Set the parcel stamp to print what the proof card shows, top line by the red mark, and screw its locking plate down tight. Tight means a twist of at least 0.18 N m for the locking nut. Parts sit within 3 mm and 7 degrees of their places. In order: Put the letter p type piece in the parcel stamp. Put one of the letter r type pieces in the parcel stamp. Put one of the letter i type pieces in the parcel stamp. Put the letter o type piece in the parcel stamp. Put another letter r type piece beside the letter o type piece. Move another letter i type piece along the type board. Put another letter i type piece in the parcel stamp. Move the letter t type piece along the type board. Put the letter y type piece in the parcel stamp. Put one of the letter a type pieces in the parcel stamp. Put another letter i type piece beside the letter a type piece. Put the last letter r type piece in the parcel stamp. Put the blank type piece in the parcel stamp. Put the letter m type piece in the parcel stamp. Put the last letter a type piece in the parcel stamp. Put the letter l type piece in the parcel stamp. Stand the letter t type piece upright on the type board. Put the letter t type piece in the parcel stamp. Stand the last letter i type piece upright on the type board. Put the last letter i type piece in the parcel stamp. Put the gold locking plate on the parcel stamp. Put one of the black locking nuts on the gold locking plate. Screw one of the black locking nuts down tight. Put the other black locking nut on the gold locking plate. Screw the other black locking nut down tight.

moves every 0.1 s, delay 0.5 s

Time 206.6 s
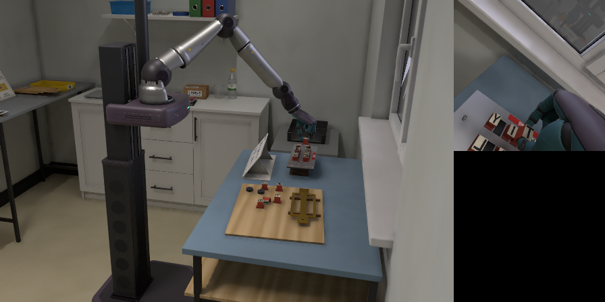C520 R588660728500600500597500477006t515532624i515562625m507545563r490543556l478542551e498546736

hold
hold
hold
R499498498t501512496
hold
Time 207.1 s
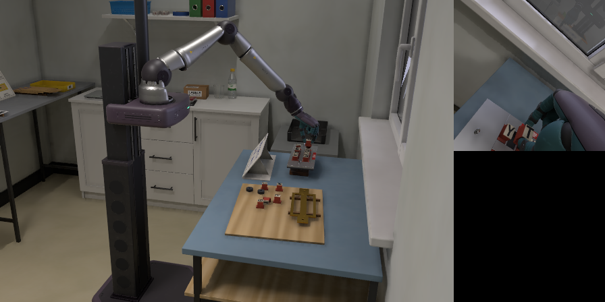C520 R590663731500600500597500477006t515533624i515562625m507545563r490543556l478542551e499550739

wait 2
R498505499
R498512499499501498500
R498515499t502513496
R498514500
R499511499
R499509499
R499508499
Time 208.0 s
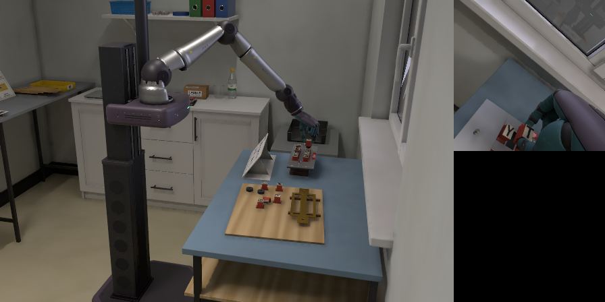C520 R590664731500600500597500477006t515532624i515562625m507545563r490543556l478542551e499551739

R499507499
hold
R498502499
hold
hold
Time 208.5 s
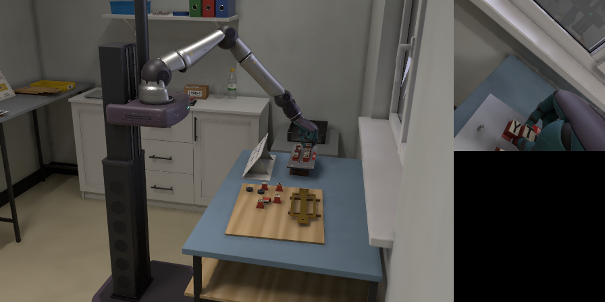C520 R590669731502600499597498476006t515532624i515562625m507545563r490543556l478542551e499556742

hold
Rt501510497i502490497
R499498499t500503499i500496499
Rt500499500i500501500
R499496499t500497500i500503500
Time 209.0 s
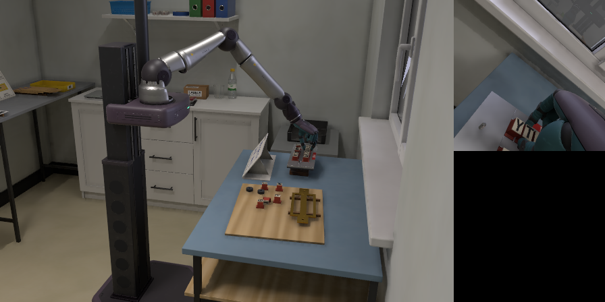C520 R590671731502600499597498476006t515532624i515562625m507545563r490543556l478542551e500557742

R499491500t500495500i500505500
R499485497t500494500i500506500m500499505r500498503l501498504
R502476486502500501500i500504500m500499506r500499503l500499503
R505471469505500501500m500500506r500498507l501498506
R509476446508499500500m499500506r500500504
R510487428510499499500m499499505l500500503
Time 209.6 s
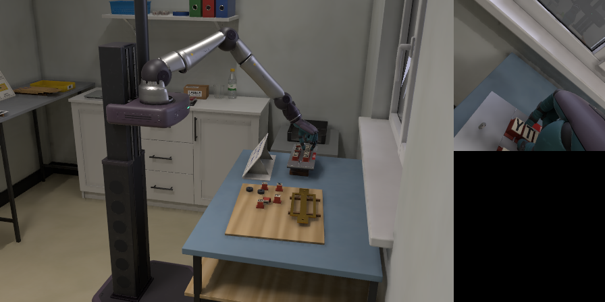C520 R590671731502600499597498476010t515530624i515564625m507545563r490543556l478542551e499556742

R508495417510499498500r500500502l500500502
R503498414511499497500m500500502
R494498415511499497500r500500502
R486497417512499497500m500500501r500500502l501500501
R476497420512499497500m500500501l501500501
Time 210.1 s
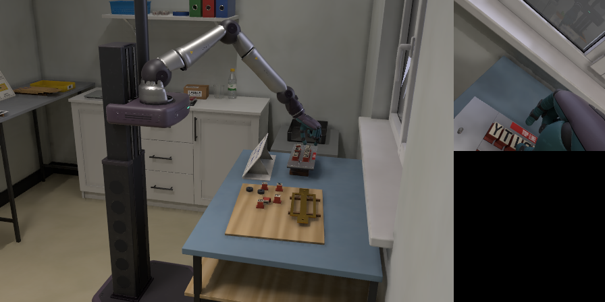C520 R592663722501600503597500476017t515525624i515569625m507544570r490541562l479539556e502547730

R467498422512499497500r500499501
R458499425511499497500
R450499428511499497500
R443499432510500497500
R439500436510500497500
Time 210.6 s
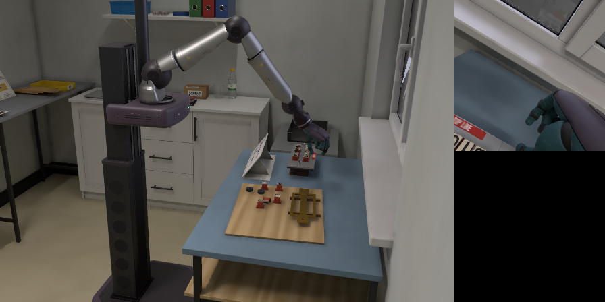C520 R591662684504598520597501478017t515524624i516570625m506543574r490541565l479539559e505543669

R435503440510499498500e403544428
R434507443509499498500e399551441
R433513446509499498500e401556456
R436520450508500498500e409558471
R446529460507500499500
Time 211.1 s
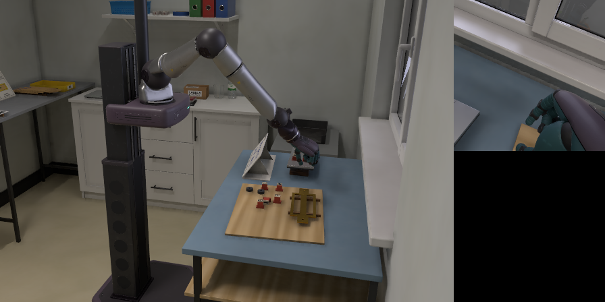C520 R572662654508594534598500478017t515524624i516570625m506543574r490540566l479539559e476553625

R460535471505500499500
R477533484
R489525494
R495514499
hold
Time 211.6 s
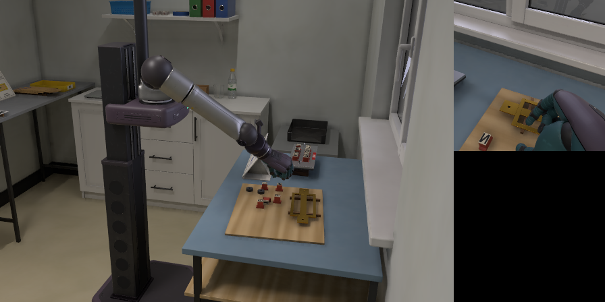C520 R548665633510589545598500479017t515524624i516570625m506543574r490540566l479539559e443570608

hold
hold
hold
hold
hold
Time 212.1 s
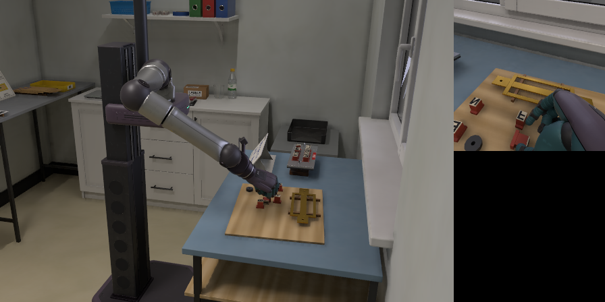C520 R537677625511586549598500479017t515524624i516570625m506543574r490540566l479539559e430586606

R500500503
hold
hold
R500499501
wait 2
R500505502499500500500
R499511502498500500500
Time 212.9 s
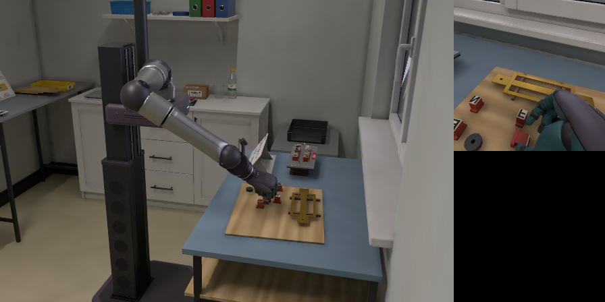C520 R537678625510587549598500479017t515524624i516570625m506543574r490540566l479539559e430586606

R499515502
R499515501
R499512501
R499508501
R499504501
hold
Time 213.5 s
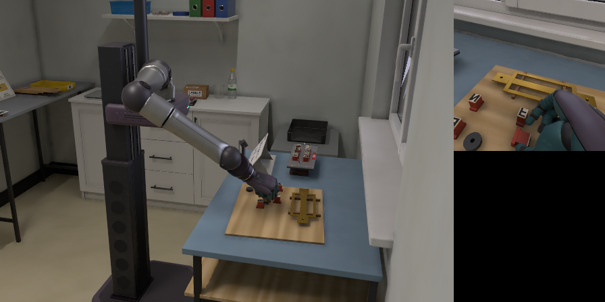C520 R537681626510587548598500479017t515524624i516570625m506543574r490540566l479539559e431588606

hold
Rr500500501
hold
hold
hold
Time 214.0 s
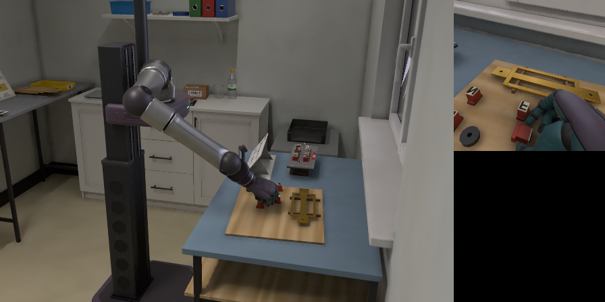C520 R537685626510587548598500479017t515524624i516570625m506543574r490540566l479539559e432591606

Rt500504500i499496500
hold
Ri500496500
Rt500503500i500495500
Rt500503500
Rt500503500
Ri500496499r500500499
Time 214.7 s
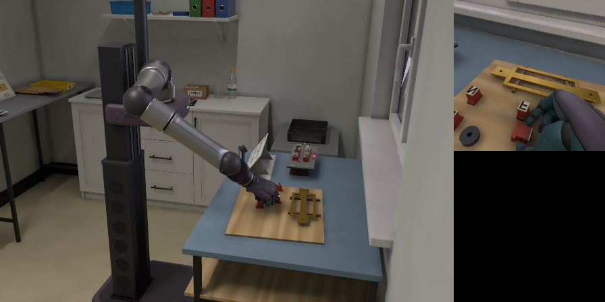C520 R537685626510587548598500479013t515527624i515567625m506543574r490540566l479539559e432591606

Rt500507498i501491497m500500498r500500497l500500498
Rt501513496i502487495m500500497
Rm500500497r500500497l501500497
R499497501t501513496i502488496m500500497r500500497
R498490502498500501500m500500497l501501498
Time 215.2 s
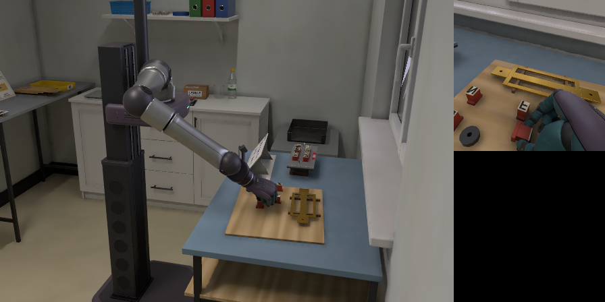C520 R537685626510587548598500479008t515530624i515563626m506543574r490540566l479539559e432591606

R494486506493500502500m500500497r500500497l500500498
R485487513483500504500m500500497l500500498
R476492520475499506500m500500497r500501497l500500498
R470496523470499506500
R469498520468500506500m500500497r500501497l500501498
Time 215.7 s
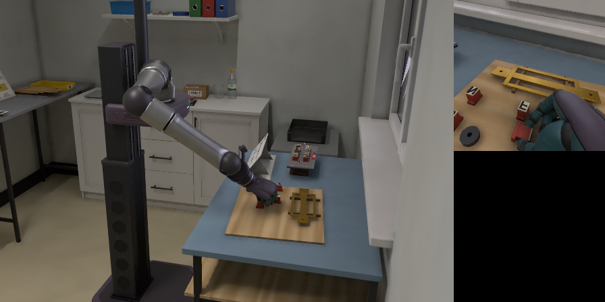C520 R537684626510588547598500479006t515531624i516561625m506544570r490540562l479540556e432590606

R471499515467500506500
R475498509466501507500
R479498506465500507500t502512496m500501498r500501499l500501499e590479581
R484498503464500507500e578496578
R489499501464500508500e568509576
